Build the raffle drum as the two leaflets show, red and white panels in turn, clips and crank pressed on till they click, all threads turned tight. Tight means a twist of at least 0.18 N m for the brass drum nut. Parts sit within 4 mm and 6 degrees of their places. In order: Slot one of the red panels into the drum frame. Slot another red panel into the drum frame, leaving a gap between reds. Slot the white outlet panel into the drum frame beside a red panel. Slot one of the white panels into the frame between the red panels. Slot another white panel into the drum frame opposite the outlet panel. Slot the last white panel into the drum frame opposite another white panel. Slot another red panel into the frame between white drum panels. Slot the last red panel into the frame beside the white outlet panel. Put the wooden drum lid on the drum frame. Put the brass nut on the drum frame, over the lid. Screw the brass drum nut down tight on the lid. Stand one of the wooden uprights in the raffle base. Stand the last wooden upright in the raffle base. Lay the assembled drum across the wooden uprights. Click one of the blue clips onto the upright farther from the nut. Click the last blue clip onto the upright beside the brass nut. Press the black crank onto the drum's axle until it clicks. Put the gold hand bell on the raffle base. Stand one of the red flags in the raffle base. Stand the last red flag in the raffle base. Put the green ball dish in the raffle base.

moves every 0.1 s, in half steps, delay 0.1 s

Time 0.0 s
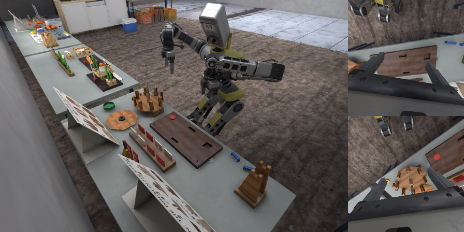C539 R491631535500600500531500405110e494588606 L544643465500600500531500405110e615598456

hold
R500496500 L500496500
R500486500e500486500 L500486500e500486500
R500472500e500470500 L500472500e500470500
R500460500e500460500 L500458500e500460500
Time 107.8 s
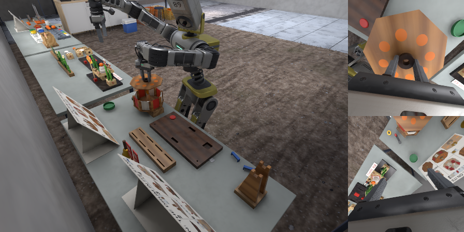C539 R395583540500600500510500400110e435555594 L454644523499600500412500547039e481579457

hold
L500500500
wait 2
L500500500
L500504500
L498506498
L498508500
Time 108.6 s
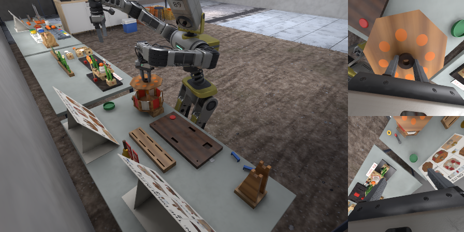C539 R395583540500600500510500400110e435555594 L454644523499600500412500547039e481579457

L500508500
L502510500
L500508500
L500508500
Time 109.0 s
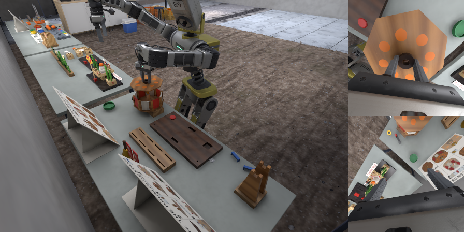C539 R395583540500600500510500400110e435555594 L454647523500600500412500547039e481580457

L500508500
L500510500
hold
L500502500
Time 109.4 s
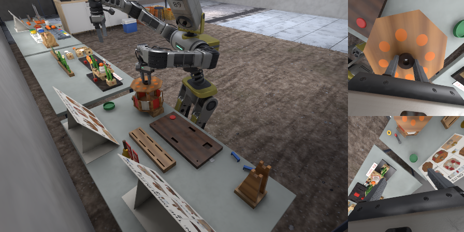C539 R395583540500600500510500400110e435555594 L453649523499600500412500547039e481581457

L500500500
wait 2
L500514500
L500530500
L500542500
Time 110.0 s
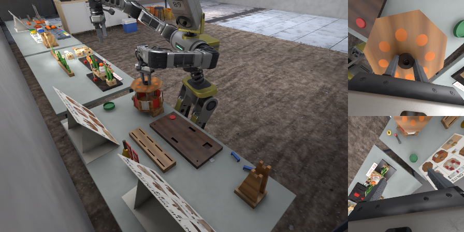C539 R395583540500600500510500400110e435555594 L453650523499600500412500547039e481582457

L500544500e496520501
L500546500e495518505
L500542500e496516503
L500538502
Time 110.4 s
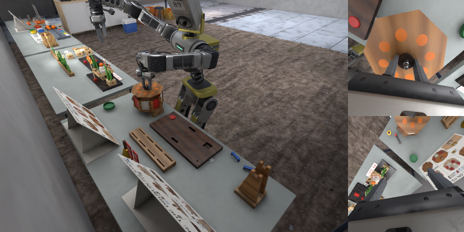C539 R395583540500600500510500400110e435555594 L453659523499600500412500547039e480587458

L500532500
L500520500
L500512500
hold
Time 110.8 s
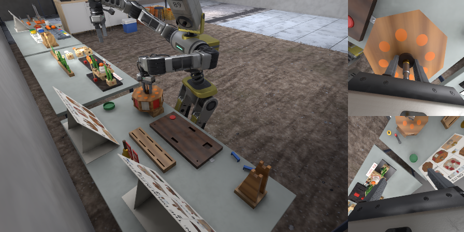C539 R395583540500600500510500400110e435555593 L453666523500600500412500547039e479590459

hold
R518526511500484500488 L500502500502500500528
R539552524500468500476 L500498498
R553570536500456500500 L499478496
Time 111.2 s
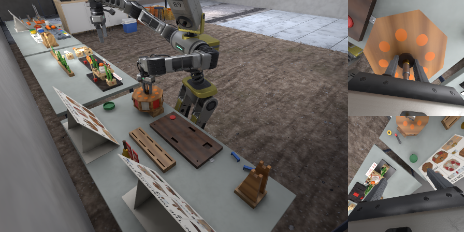C539 R397585540500600500514500401098e435556596 L453667523500600500412500547050e479591459

R559580536500450500490 L498458488500502502500
R561588538500448498500e501540579 L496452464500508500500
R561590536500448498490e506540572 L493458436500512500500
R561592536500448500500e507544564 L488476405500516500500
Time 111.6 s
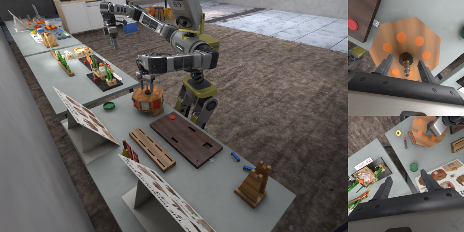C539 R408602548500600500547500412076e434563614 L453660519499600501413499549067e481587455

R559594535500448500495e508546556 L484496385500518500500
R554594533500450498500 L483512377498518500500
R552596534502450498500 L485520379498518500500
R550596532502450500500 L486524383500518498500e552510450
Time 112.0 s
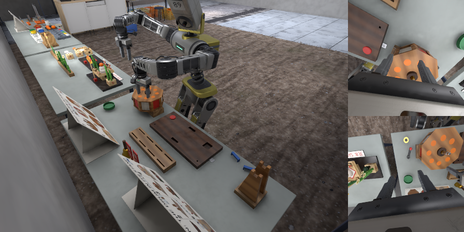C539 R421622556500600499577500436061e435573627 L450658496499600501419499559067e493586440

R549598528500452500500 L485524391500518498500
R545602527500458500500 L488518417498514500500
R541604525500464500500 L493512446498508500500
R537604524500476498500e507534517 L496506474
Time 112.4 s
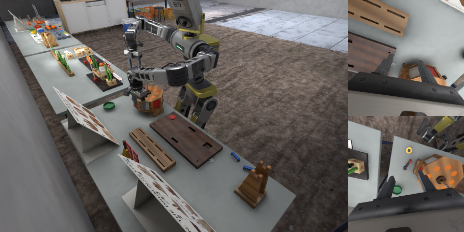C539 R431644563500600500594500467061e437583634 L448662474500600501427499569067e503589431

R532606521500486498500 L499502492500502500500
R525608516
R520608513
R514596508
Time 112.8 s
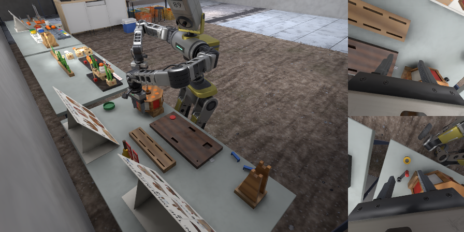C539 R438667567501600500598499480061e437592636 L447663470500600501429499570067e504590430

R509582505
R502556502e489516486
R500532502
R500512500
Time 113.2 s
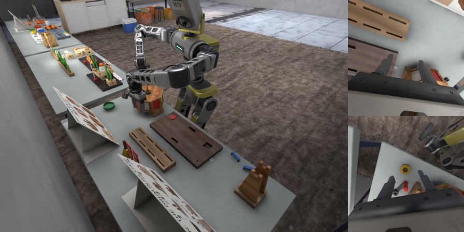C539 R440685568501600500598499479061e435598633 L447663471500600501429499570067e504590430

hold
hold
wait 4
R498500500
hold
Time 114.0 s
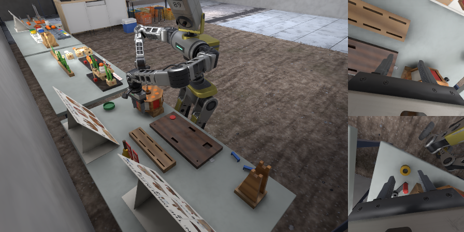C539 R440686568501600500598499479061e435599633 L447663471500600501429499570067e504590430

R498500500
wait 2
R500520500
R500542500
R500550502
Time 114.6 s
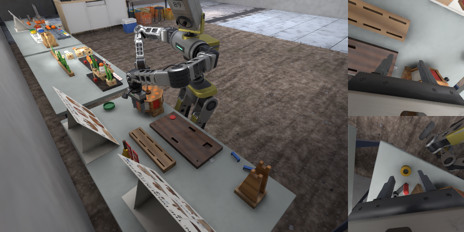C539 R440689569501600500598499479061e435599632 L447663471500600501429499570067e504590430

R498544500500500502500
R500530500
R500516500
R500506500
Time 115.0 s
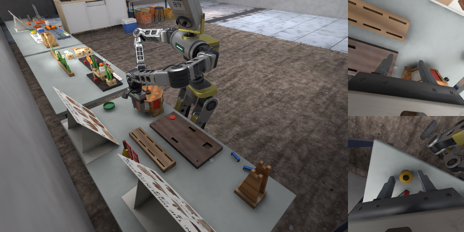C539 R440697569500600500598500479061e433604629 L447663471500600501429499570067e504590430

hold
R500500500
R500500500500500500460
R500500500500500500460
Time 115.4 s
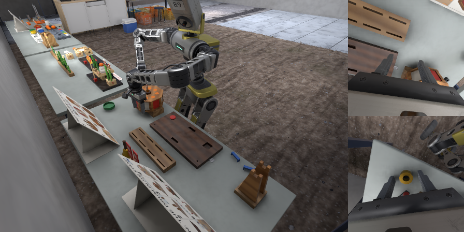C539 R440698569500600500598500479059e433604629 L447663471500600501429499570067e504590430

R500500500500500500460
R500500500500500500490
R500500500500500500490
R500500500500500500490
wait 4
R500474500
R500444500
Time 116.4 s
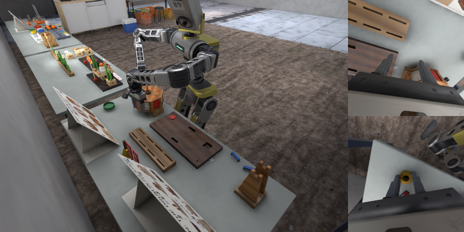C539 R440697569500600500598500479031e433604629 L447663471500600501429499570067e504590430

R502416498e513462526
R501398494e514454524 Le502498500
R503388491e514454520
R504384489500496500500e513456516
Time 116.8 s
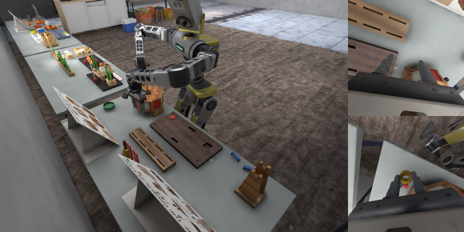C539 R440678568499600500598500479031e436597634 L447663471500600500429499570067e504589430

R504382485500484500500
R505386481500472498500
R506394479502456498500
R508402474502442500500 L500500500
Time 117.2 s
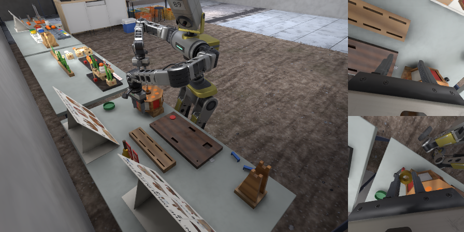C539 R441653564500600499600500494031e438588636 L447663471500600501429500570067e504589430

R507410470500436500500e491456473
R509418468500434500500e491454471
R508424466500432500500
R512428461500432500500
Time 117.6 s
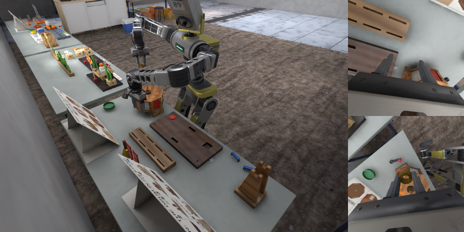C539 R443634558500600500591500541031e436578631 L447663471500600501429500570067e504589430

R513432455500432500500
R514438449500432500500
R516450440500434500500
R519462434500434500500e484470430
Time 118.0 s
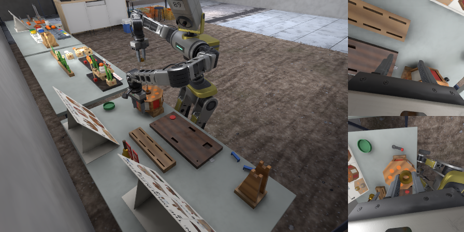C539 R446620548500600500560500580031e433571621 L447663471500600500429500570067e504589430

R519482432500432500500e485478425
R520500430498432500500
R519524436498432500500
R516544442500432500500
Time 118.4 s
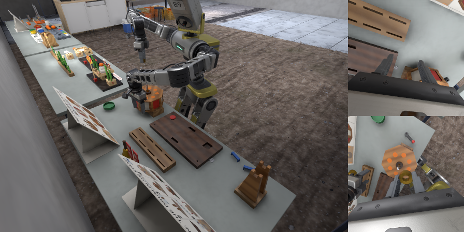C539 R451617533500600500513500599031e429567604 L447663471500600500429500570067e504589430

R512560453500432500500e483532446
R510570466498434500500e485538462
R506576479498436500500e487544474
R504576487500440500500e488546480
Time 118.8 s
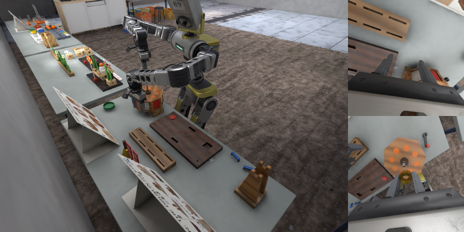C539 R453631524500600500464500593031e426574592 L447663471500600500429500570067e504589430

R503570491500452500500e491538485
R503558495500466500500
R502540500500484500500
R500522500
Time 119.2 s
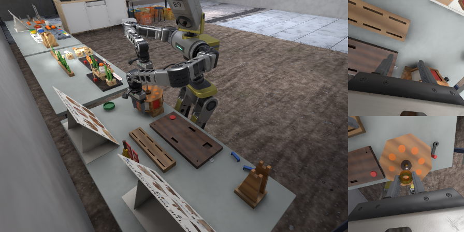C539 R454645523500600500436500577031e424582588 L447663471500600501429499570067e504589430

R498510500500500500500
hold
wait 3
R500500500
R498504500500500498500
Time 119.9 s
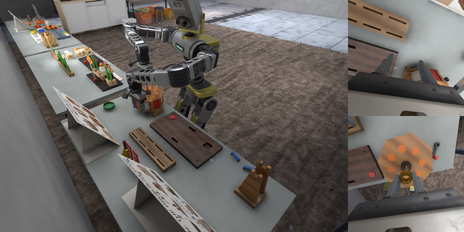C539 R454647523500600500436500577031e424584588 L447663471500600501429499570067e504589430

R498508500
R500510500
R500510500
R500510500
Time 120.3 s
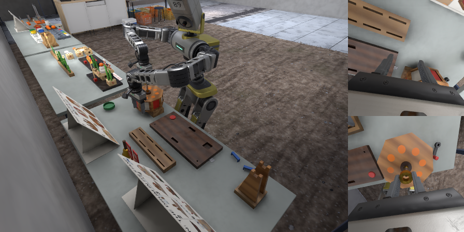C539 R453648523501600500436501577031e424585588 L447663471500600501429499570067e504589430

R500512502
R500512500
R500510500
R500510500
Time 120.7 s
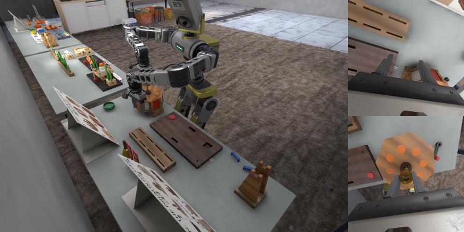C539 R453651523501600500436501577031e423587588 L447663471500600501429499570067e504589430

R502510500500498500500
R500510500
R500512500
R500512500
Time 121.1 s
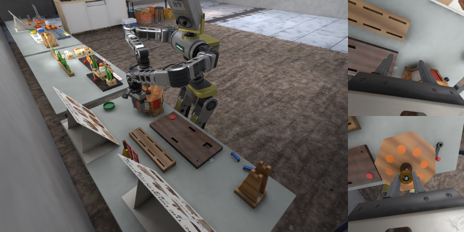C539 R454653523501600500435500576031e423588588 L447663471500600501429499570067e504589430

R500510500
R500510500
R500510500
R500510500
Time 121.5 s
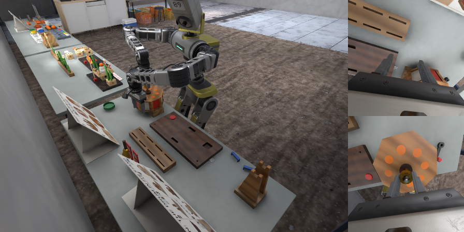C539 R454656523501600500435501576031e423589588 L447663471500600501429499570067e504589430

R500510500
R500512500
R500512500
R500510500
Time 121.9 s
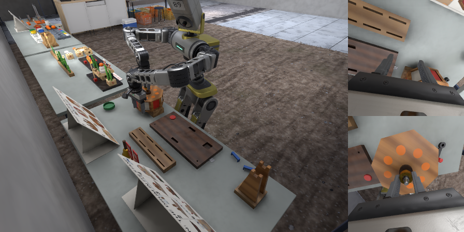C539 R453658523501600500435501576031e423591587 L447663471500600501429499570067e504589430

R500510500
R500512500
R500508500
hold
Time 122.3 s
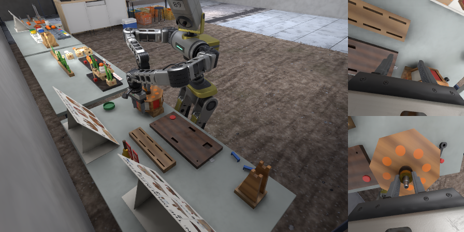C539 R453660523501600500435500576031e423592587 L447663471500600501429499570067e504589430

hold
hold
R502500500500508500500
R502502500500540500500
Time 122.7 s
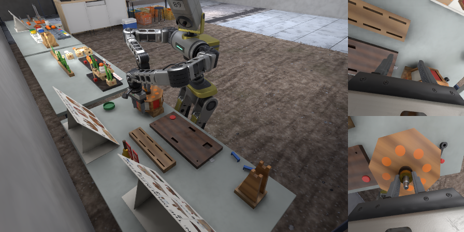C539 R453661523501600500436500577031e423592587 L447663471500600501429499570067e504589430

R500502500500574500500
R500502500500592500500
R500502500502594500500
R500502500502594500500
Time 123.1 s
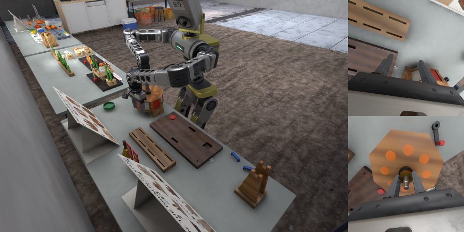C539 R454661523501600500485500599031e423594587 L447663471500600501429499570067e504589430

R500502500502596500500
R500502500500596502500
R500502500500596502500
R500504500500596500500
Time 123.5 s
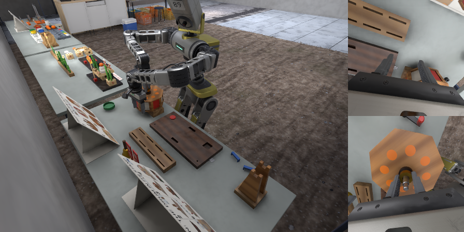C539 R454662523500600500553500585031e423595587 L447663471500600501429499570067e504589430

R500504498502596498500
R500506500502596498500
R500506500502594498500
R500504500502594498500
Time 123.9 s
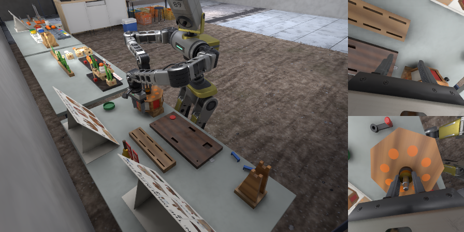C539 R454662523500600500595500530031e423597588 L447663471500600500429499570067e504589430

R500504500502596498500
R500504500502596498500
R500504500502596498500
R502504500500596500500
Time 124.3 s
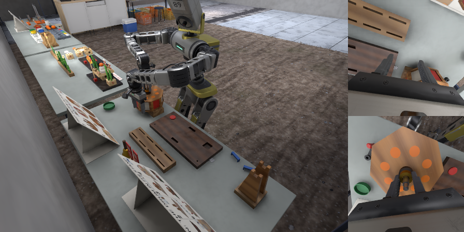C539 R453662523500600500592500461031e423600588 L447663471500600501429499570067e504589430

R502504500500596500500
R502504500500596498500
R502504500502596500500
R502504498502596500500
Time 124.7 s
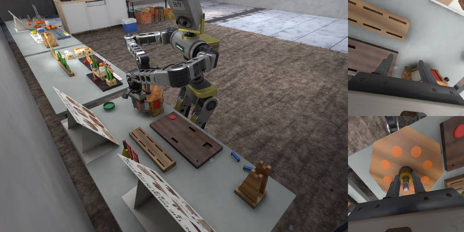C539 R453662523500600500544500410031e423602588 L447663471500600501429499570067e504589430

R502504498500596498500
R502504498500594500500
R502504498502594500500
R502504498500594498500
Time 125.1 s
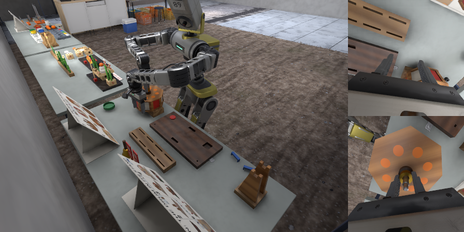C539 R453662523500600500475500403031e423605589 L447663471500600500429500570067e504589430

R502504498500564498500
R502504498500526500500
hold
hold
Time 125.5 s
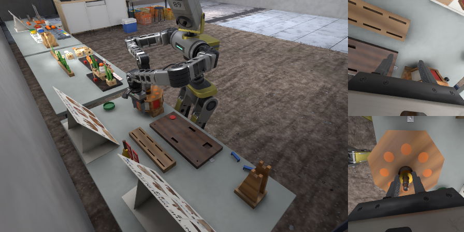C539 R453662523500600500441500419031e424607589 L447663471500600500429500570067e504589430

R500500500500500500500
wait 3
R500500500500500500513
hold
hold
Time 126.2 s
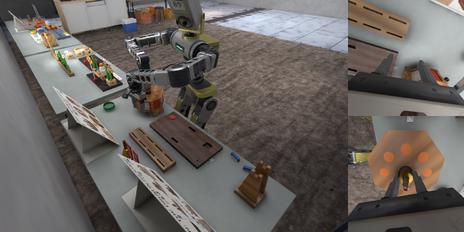C539 R453662523500600500441500419044e424607589 L447663471500600501429499570067e504589430

R500502498500468498500
R502504498500422498500
R502504498500392500500
R502502500500382500500
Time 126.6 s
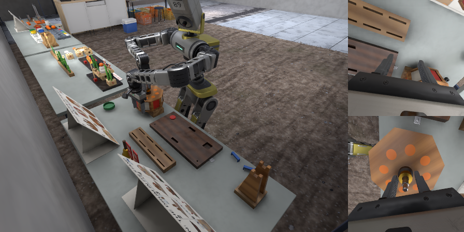C539 R453663523501600500464500407044e424607589 L447663471500600501429499570067e504589430

R500500500500382500500e498484498
R500500500500382500500
R500500500498382500500
R500500500500382498500
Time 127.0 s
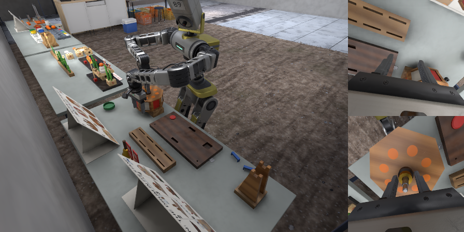C539 R454663523500600500548500413044e423604588 L447663471500600501429499570067e504589430

R500500500500382500500
R500500500498382500500e498484500
R500500500498384500500
R500498500500384500500
